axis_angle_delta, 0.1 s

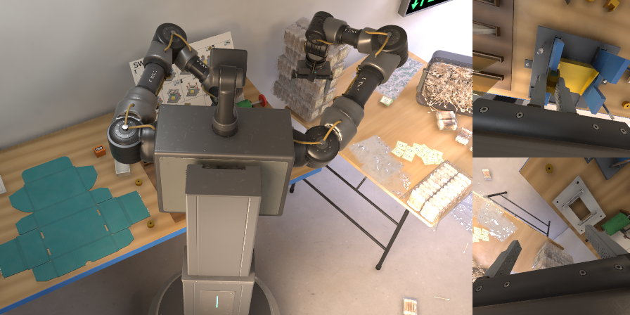R 512 -304 252, 0 0 -100, 0 100 0, 110. L 322 -1 116, 0 0 -100, 50 -87 -1, 16. Base. Camera -898 25 1557, 64 -4 -77, 0 -100 5

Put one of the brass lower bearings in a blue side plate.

right position: 0.0 0.0 0.0
left position: 0.0 0.0 -0.3; gripper: 0.0
base: 0.0 0.0 0.0
